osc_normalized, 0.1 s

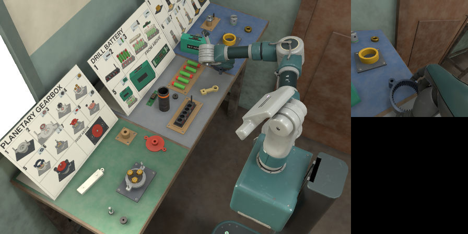R 429 -583 58, 28 -32 -90, -76 -65 0, 48, tips 15 4 124, 14 89 125, 6 45 63, -10 42 57, -22 42 51. Base. Camera 39 548 1265, 29 -51 -81, -88 -47 -2

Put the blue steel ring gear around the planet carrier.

[0.013, 0.093, 0.072, -0.002, -0.003, 0.106, 0.33, 0.000, 0.000, 0.000, 0.000, 0.000, 0.000, 0.000, 0.000, 0.000, 0.000, 0.000, 0.000, 0.000, 0.000, 0.000, 0.000, 0.000, 0.000]
